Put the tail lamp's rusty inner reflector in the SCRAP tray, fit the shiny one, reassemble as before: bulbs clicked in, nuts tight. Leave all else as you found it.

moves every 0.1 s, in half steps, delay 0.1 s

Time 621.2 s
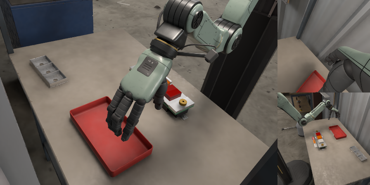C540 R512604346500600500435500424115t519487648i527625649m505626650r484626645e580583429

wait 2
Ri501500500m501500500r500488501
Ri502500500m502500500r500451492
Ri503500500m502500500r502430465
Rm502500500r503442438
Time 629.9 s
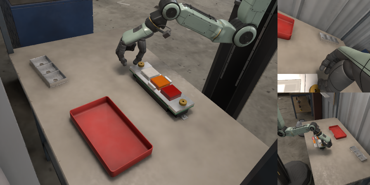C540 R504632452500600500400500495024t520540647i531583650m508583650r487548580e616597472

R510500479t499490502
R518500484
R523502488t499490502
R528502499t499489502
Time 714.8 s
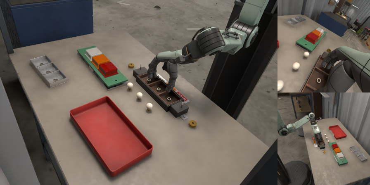C540 R534634425488599492443500582077t519508648i531604650m508605650r486548580e617597469

R500500500
R500500500
R500506500
R500514500
R500522500
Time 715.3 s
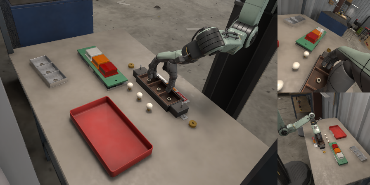C540 R534635425489599492443500582077t519508648i531604650m508605650r486548580e617597469

R500528500
R500524500
R500518500
hold
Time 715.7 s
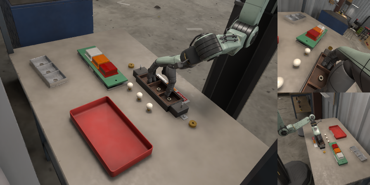C540 R534640425489599492443500582077t519508648i531604650m508605650r486548580e617597470

R500502500
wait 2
Rt500506500i500496500m500497500
Rt500509500i500492500m500493500
Rt500512500i500490500m500490500
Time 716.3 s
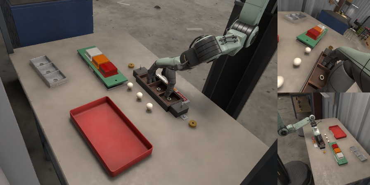C540 R534641425489599492443500582073t519511649i531602650m508604650r486548580e617597470

Rt500500501i499500500m500488500
Rt500507500i499497500m500499500r500500499
Rt501515499i499494500m500498499r500500497
Rt501522497i500490499m500495498r500500496
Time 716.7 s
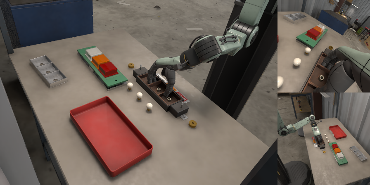C540 R534641425489599492443500582067t519514649i530599650m508600650r486548578e617597470

Rm500493499
R500496500t501520497i499489499m500491499r500500497
R500486500r500500497
R498476500r500500497
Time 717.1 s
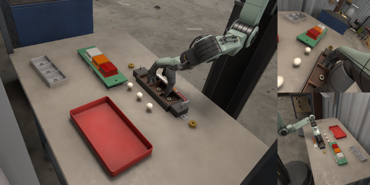C540 R534640425489599492443500582066t519515649i531600650m508600650r486549574e617597470

R498470500r500501497
R498458498
R493442491t502520498r500501497
R478446472
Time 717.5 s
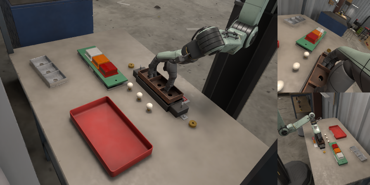C540 R533632424489599492443500582066t519515649i531600650m508600650r486549571e616597469

R457468442500498500500r500501497
R441488422
R435498416500498500500
R435498416
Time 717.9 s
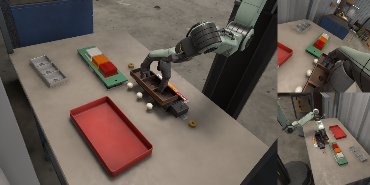C540 R522626408489599492442500582066t519515649i531600650m508600650r486551568e603593453

R437496418500498502500
R437498418
R435498418498498500500
R437498418498496500500
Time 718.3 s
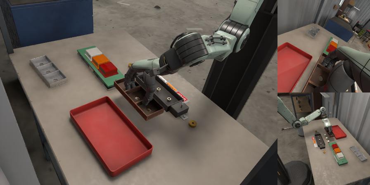C540 R510626392489599493442499581066t519515649i531600650m508600650r486551568e593588441

R437500420
R441500424
R448498433498498502500
R455498442
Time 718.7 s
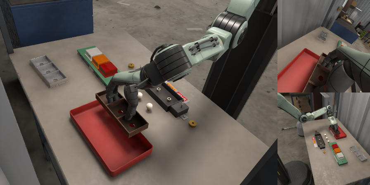C540 R495626373489599492440500580066t519515649i531600650m508600650r486551568e578572422

R468498459
R482498474
R493500489
hold
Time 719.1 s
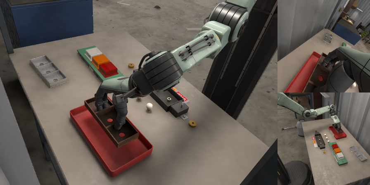C540 R490626367489599492440500580066t519515649i531600650m508600650r486551568e573565416

hold
R500512502
R500524500
R500538500
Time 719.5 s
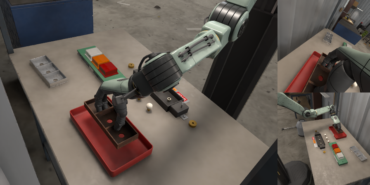C540 R490629367489599491440500580066t519515649i531600650m508600650r486551568e573565416

R500548500
R500550502
R500546500
R500534500
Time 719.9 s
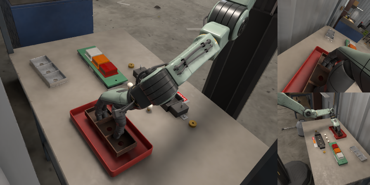C540 R490638367489599492440500580066t519515649i531600650m508600650r486551568e572564415

R500520500
hold
hold
Rt501515499i500492500m499493500r500501500
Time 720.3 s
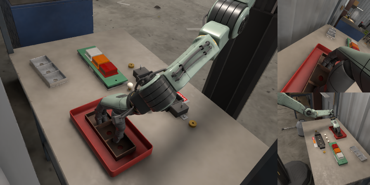C540 R490642367489599492440500580066t520515649i531600650m508600649r486551568e571562414

R500502500t500505500i500497500m500498500
Rt500499500i500501500m500501500r500499500
Rr500499500
Ri500501500m500501500
Rt500499500i500501500m500501500
Rt500497500i500503500m500504500
Rt500493500i500505500m500506500r500499503
Rt500495500i500504500m500507501r500499506
R500502500i500501500m500506501r500498507
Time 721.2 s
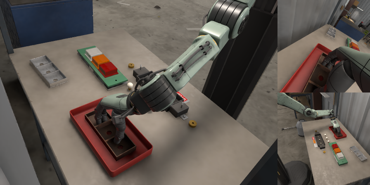C540 R490642367489599492440500580075t519510649i531604650m508604649r486550568e571562414

R500500500i500499500r500499507
R500490500r500500506
R500476500r500500504
R498456500t500501500m500498500
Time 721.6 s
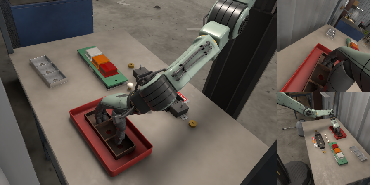C540 R490640367489599492440500580081t519507649i531605650m508609650r486548578e572563415

R500442500m500496500
R500434500m500496500
R500436502
R498434504
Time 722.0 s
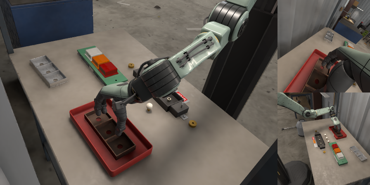C540 R490627367489599491440500580079t519508649i531605650m508606650r486548579e573566416

R491438509
R469456533500498500500
R445478557500498502500
R431492572498498502500
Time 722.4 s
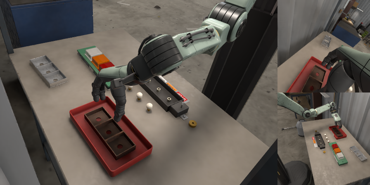C540 R486616372488599491439500579078t519508649i531605650m508605650r486548579e571567420

R429498578498498504500
R431502578498498504500
R431500576498498504500
R431498574498498504500
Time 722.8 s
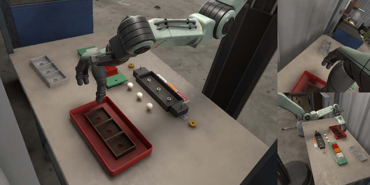C540 R470616389487599489438501578078t519508649i531605650m508605650r486548579e565568429

R429500576498498504500
R429500576498498504500
R429498576498498504500
R431500576500498504500
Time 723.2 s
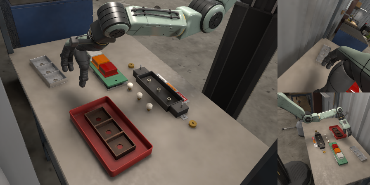C540 R454616405485598487436501577078t519508649i531605650m508605650r486548579e557567437

R431500576499498506500
R431498576497498506500
R431500576
R429500576498498504500
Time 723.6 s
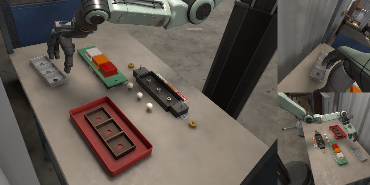C540 R440616420483598485435500576078t519508649i531605650m508605650r486548579e551563442

R431500574498498504500
R435498570498498504500
R442498561
R458498544500500504500
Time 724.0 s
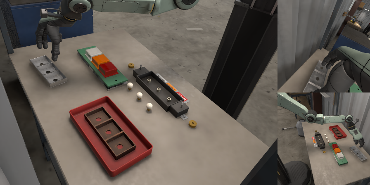C540 R423616438482597483434501575078t519508649i531605650m508605650r486548579e538551451

R476498526
R491500509500500502500
R498498502
hold
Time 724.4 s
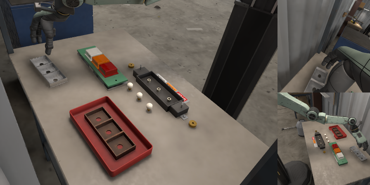C540 R418616443481597483434500575078t519508649i531605650m508605650r486548579e535547453

hold
R500502498
R500510498e500510500
R500524498e500526500
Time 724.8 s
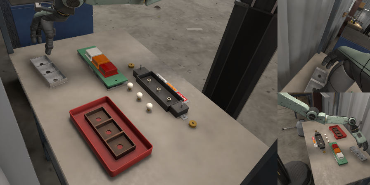C540 R418616443481597483434500575078t519508649i531605650m508605650r486548579e535547452

R500540500e500540500
R500548500e500542500
R500552500e498538500
R500548500e498536500
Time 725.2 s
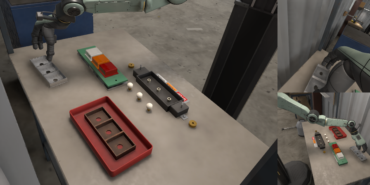C540 R418624443481597483434500575078t519508649i531605650m508605650r486548579e535554452

R500542500e500540500
R500536500e502544500
R500528500e504548500
R500516500e504534500
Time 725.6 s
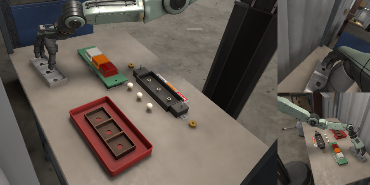C540 R418634443481597483434500575078t519508649i531605650m508605650r486548579e535563452

Re502512500
hold
hold
hold
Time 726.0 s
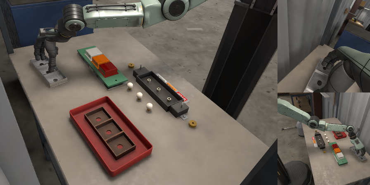C540 R418636443481597483434500575078t519508649i531605650m508605650r486548579e535567452

R502506498
R504514498
R504524498
R502528498
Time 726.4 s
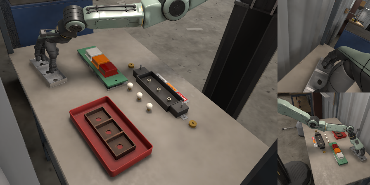C540 R418638442481597483434500575078t519508649i531605650m508605650r486548579e535567452

R500524498
R500518500
R500508500
R502504500
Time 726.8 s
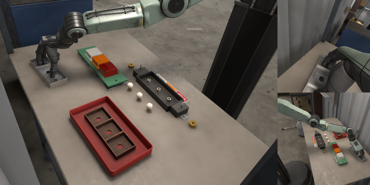C540 R418642442480597483434500575078t519508649i531605650m508605650r486548579e533564452

hold
hold
Rt500501500i500498500m499498500
Rt500505500i500494500m499495500
Rt500508500i500491500m500491500
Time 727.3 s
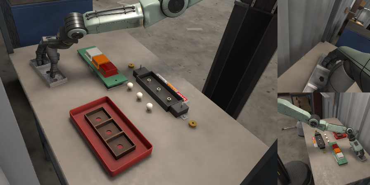C540 R419642442480597483434500575078t519508649i531605650m509605650r486548579e533564452

Rt500510500i500490500m500489500
Rt500499500i500499500m500501500
Rt500507500i499498500m499500500r500500499
Rt501516499i499495500m499497499r500500496
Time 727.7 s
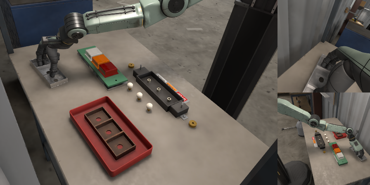C540 R419642442480597483434500575068t519512649i531599650m508599650r486548579e533564452

Rt501520498i499491499m500493499
Rr500500496
Rt501520498i499488499m500490499r500500497
Rr500500497
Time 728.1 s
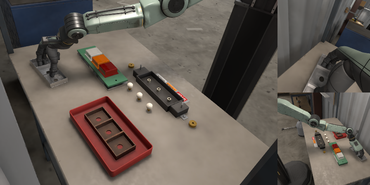C540 R419642442480597483434500575066t519514649i531599650m509599649r486548574e533564452

Rr500501497
Rr500501497
hold
R500494500r500501497e498484500
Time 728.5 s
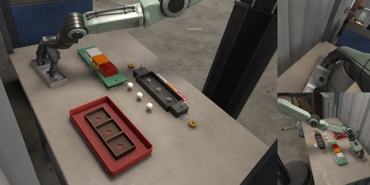C540 R419642442480597483434500575066t519514649i531598650m508599649r486549570e533564452

R500478500e498470500
R500458500e500462500
R502446502r500502499e504464502
R502442502e506466503
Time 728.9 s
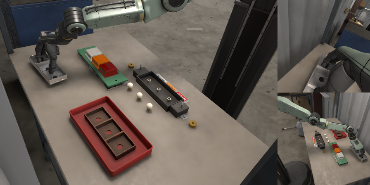C540 R419636442481597483434500575066t519514649i530598650m508599650r486550568e533559452

R500448500e502462500
R500456500e500458500
R500462500e498452498
R500470500e492444497
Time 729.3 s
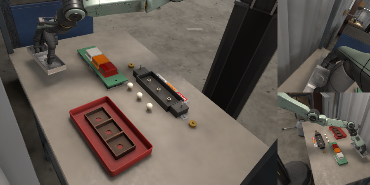C540 R419625442481597483434500575066t519514649i530598650m508599650r486552568e534548452

R500484500e492462497
Re498490498
hold
hold
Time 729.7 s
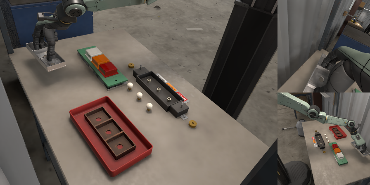C540 R419623442481597483434500575065t519514649i530598650m508599650r486552568e533543452

hold
R512498497500502500500
R524498496
R537500493
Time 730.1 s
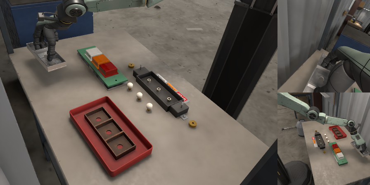C540 R421623442481597483434500575065t519514649i530598650m508599650r486552568e537550452

R543500492
R547502492
R551500493500502500500
R561500490
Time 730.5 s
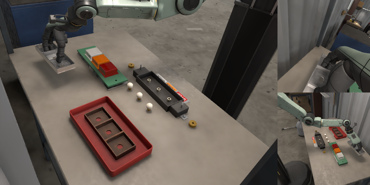C540 R431623440480597483435500576065t519514649i530598650m508599650r486552568e548564453

R572502486500502500500
R582504485
R594504485500502498500
R602504483500504498500
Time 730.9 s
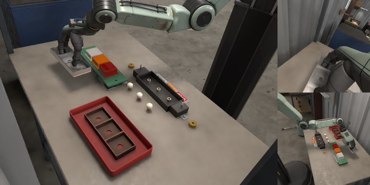C540 R449623438480596483436500577065t519514649i530598650m508599650r486552568e565578454

R604504481
R604504483500504498500
R604504483
R604504481500502498500
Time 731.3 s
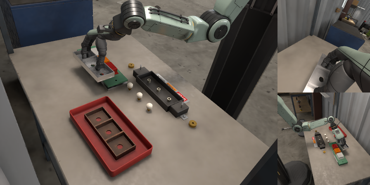C540 R469624435479596484438500579065t519514649i530598650m508599650r486552568e579586456

R604504481500502498500
R602504481500504498500
R602504481
R604504481500502498500
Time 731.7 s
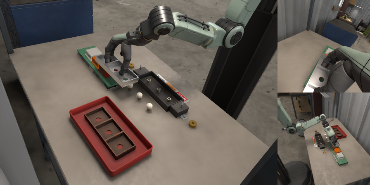C540 R495625431479596484440500580065t519514649i530598650m508599650r486552568e600594461

R604504481500502498500
R602504481500502500500
R602504483500504500500
R600506483
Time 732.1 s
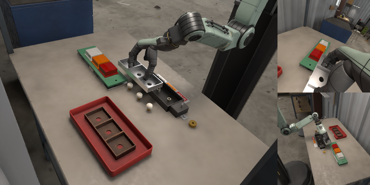C540 R518625427478596485442499581065t519514649i530598650m508599650r486552568e614596468

R592508482498502498500
R572516486t503520497i500489499m499491498
R539530494
R512536497500500496500
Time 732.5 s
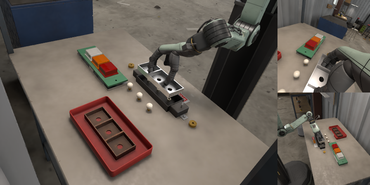C540 R533627425477596485443500582065t520514649i531598650m508599650r486552568e620597473

R500534498
R498522498
R500510500
Rt500520498
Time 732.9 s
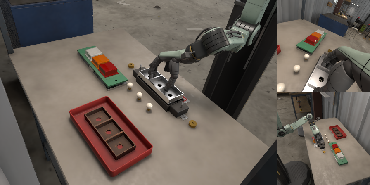C540 R534634425479597485443500582065t520514648i531598650m508598649r486552568e621597474

hold
hold
R498498500508500497500
R498498500513498493500
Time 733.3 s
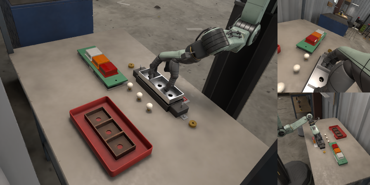C540 R534634425480597487443499582065t519514649i531598650m508598649r486552568e621597474

R498498498509498495500
hold
hold
hold
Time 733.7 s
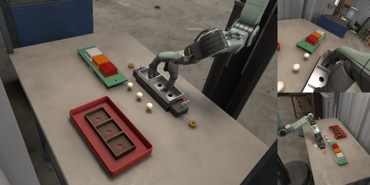C540 R533634425482598491442497581065t519514649i531598650m508598649r486552568e619597472

R500504502
R498510502502502500500
R500512502
R500510500
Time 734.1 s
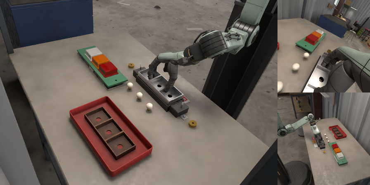C540 R533635425482598492443496582065t519514648i531598650m508598649r486552568e619597472

R500514500
R500514502
R500508502500500500500
hold
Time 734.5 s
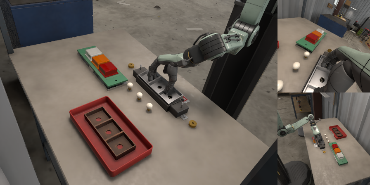C540 R533637425482598492443496582065t519513649i531597650m508598649r486552568e619597472

hold
R500500500498500502500
R502496500495500508500
R502492500491500515500
